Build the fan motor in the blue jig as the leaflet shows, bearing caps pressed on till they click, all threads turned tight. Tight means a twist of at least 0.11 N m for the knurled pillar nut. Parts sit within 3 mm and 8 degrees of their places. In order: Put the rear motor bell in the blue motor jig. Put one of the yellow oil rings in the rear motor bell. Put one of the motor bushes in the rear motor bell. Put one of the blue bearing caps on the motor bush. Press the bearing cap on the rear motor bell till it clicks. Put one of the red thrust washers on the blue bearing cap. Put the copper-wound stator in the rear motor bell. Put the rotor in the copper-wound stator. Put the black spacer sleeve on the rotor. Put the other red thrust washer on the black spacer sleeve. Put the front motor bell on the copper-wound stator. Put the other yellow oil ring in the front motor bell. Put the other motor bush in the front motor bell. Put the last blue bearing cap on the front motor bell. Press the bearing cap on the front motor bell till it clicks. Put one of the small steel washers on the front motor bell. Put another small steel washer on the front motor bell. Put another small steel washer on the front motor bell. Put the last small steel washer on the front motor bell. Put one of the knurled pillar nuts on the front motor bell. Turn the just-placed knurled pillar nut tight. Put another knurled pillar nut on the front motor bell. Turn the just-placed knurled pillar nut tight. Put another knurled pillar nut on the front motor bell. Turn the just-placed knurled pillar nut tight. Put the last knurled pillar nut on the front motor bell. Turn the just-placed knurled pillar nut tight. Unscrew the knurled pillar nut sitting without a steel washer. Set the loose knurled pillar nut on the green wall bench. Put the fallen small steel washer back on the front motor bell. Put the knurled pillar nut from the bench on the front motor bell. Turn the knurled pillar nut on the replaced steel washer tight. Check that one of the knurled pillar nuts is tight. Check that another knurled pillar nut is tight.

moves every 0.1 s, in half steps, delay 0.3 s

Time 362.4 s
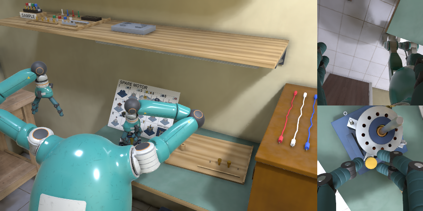C528 R468714559491595529561482577018t500482645i512517647m488516647e545679550 L362685577500600500598500479126t500575645i512426647m488426647e305662544

R501500501505436482500t500499500i500495500m500495500
R501502501502484496500t500502499i500499499m500499500e500514503
R500502500496542511500t500507498i500497499m500498499
R499500499491586526500t500511496i500494497m500495497e502486496
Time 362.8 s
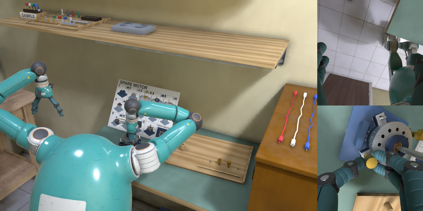C528 R469714559491595529494471595011t500483646i512512647m488511647e543684552 L362685577500600500598500479126t500575645i512426647m488426647e305662544

R499500501491604532500t500509497i500495498m500495498e511472488
R500498503492610534500i500494498
R498498504492610534500e509468486
R497498503491608535500t500509497e512468484
